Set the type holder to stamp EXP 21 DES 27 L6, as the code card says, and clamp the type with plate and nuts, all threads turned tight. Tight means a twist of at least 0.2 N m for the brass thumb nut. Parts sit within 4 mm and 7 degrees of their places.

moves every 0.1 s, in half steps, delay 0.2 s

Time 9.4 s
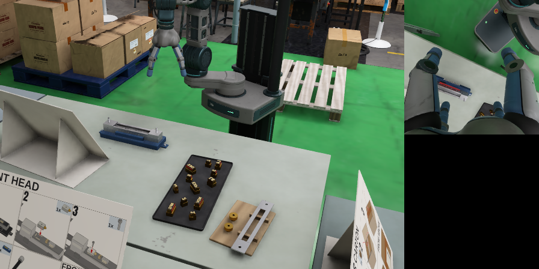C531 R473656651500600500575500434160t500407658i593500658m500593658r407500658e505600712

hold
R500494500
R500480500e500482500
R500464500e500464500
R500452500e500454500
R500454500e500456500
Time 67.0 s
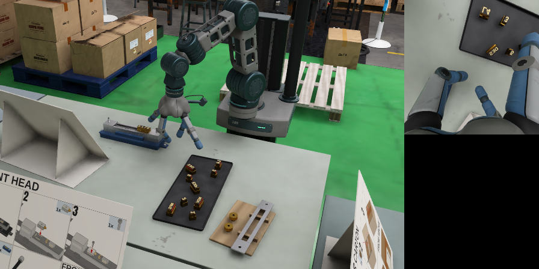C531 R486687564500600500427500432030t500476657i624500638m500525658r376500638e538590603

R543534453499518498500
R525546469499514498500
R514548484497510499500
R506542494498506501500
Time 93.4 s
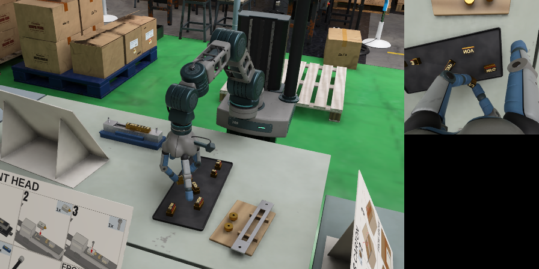C531 R490689513499600499404499473010t500486656i609500650m500515656r391500650e526605573

R439500604502476499500i498500501r502500501e486476552
R440500606502474499500i499500501r501500500e485482550
R440500606503472501500
R438500607503472501500r502500501
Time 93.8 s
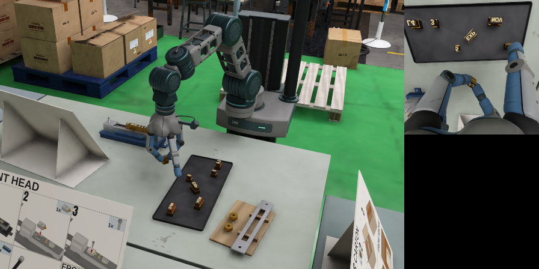C531 R477687535500600499410499457010t500486656i606500652m500515656r395500652e523597586

R440498606502472499500i503500498r504500502
R440500606502472499500i504500497r505500502
R440500606501472502500
R439500604501472502500r504500502
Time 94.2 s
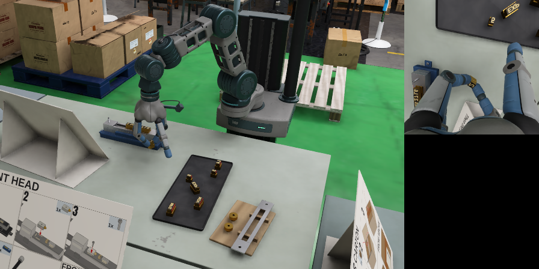C531 R464686558500600499421500438010t500486656i605500653m500515656r397500653e518594598

R440500603502474499500
R442500602502476499500
R445500595500480500500
R453498585501482502500
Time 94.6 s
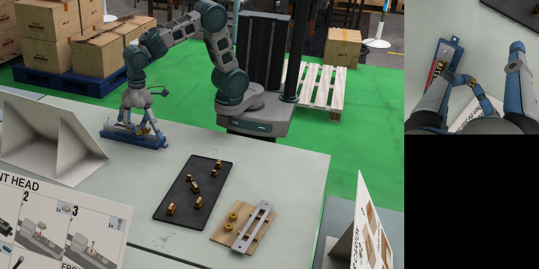C531 R451687581500600499436500423010t500486656i609500650m500515656r402500656e511593608

R458500575501486502500
R463504564501490502500
R471510550502494499500
R481516534502496499500
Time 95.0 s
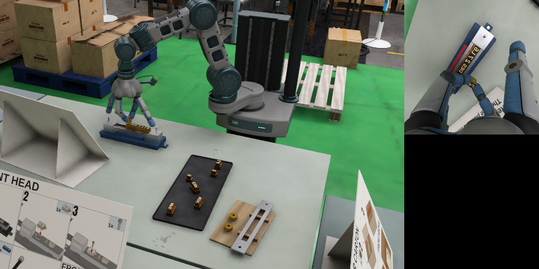C531 R440687600500600499448499415010t500486656i609500650m500515656r403500656e505593616

R490516518
R497508507
hold
R500500500
